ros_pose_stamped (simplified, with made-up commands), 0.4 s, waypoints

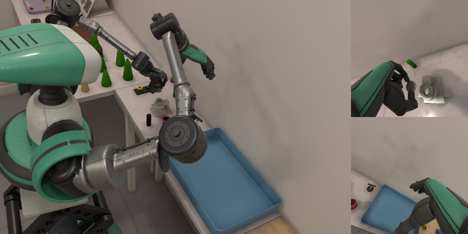R 457 -9 426, 0 0 -100, 100 0 0, 96, tips 15 -12 123, 21 106 124, 4 106 125, -13 107 122, -28 104 102. L 494 335 107, -1 0 -100, -89 -46 1, 12, tips 18 -28 107, 18 -65 108, 6 -44 64, -10 -42 57, -22 -41 52. Base. Camera 8 -799 1057, 34 66 -67, 91 -40 7
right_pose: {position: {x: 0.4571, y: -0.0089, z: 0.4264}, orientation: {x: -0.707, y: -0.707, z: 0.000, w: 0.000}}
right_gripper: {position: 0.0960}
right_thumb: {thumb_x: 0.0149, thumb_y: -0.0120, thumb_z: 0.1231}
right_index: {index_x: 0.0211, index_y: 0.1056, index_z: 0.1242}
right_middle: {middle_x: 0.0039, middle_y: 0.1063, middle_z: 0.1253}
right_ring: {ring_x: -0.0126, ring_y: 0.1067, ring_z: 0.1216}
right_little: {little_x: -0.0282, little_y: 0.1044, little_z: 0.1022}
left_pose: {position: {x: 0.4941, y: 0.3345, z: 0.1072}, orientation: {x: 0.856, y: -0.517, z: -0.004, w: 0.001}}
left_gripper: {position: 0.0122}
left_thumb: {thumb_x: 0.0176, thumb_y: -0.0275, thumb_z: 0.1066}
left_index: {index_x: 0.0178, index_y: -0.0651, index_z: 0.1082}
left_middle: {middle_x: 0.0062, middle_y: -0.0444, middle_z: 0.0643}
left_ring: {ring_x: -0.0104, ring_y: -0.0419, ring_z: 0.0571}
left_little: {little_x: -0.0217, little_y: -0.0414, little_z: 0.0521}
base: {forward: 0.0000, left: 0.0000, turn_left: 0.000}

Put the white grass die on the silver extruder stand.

right_pose: {position: {x: 0.4572, y: -0.0089, z: 0.4263}, orientation: {x: -0.707, y: -0.707, z: 0.000, w: 0.000}}
left_pose: {position: {x: 0.4927, y: 0.3166, z: 0.0939}, orientation: {x: 0.843, y: -0.538, z: -0.002, w: 0.005}}
left_gripper: {position: 0.0000}
left_thumb: {thumb_x: 0.0180, thumb_y: -0.0304, thumb_z: 0.1053}
left_index: {index_x: 0.0185, index_y: -0.0596, index_z: 0.1066}
left_middle: {middle_x: 0.0062, middle_y: -0.0445, middle_z: 0.0643}
left_ring: {ring_x: -0.0106, ring_y: -0.0421, ring_z: 0.0569}
left_little: {little_x: -0.0209, little_y: -0.0405, little_z: 0.0527}
base: {forward: 0.0001, left: 0.0000, turn_left: 0.000}
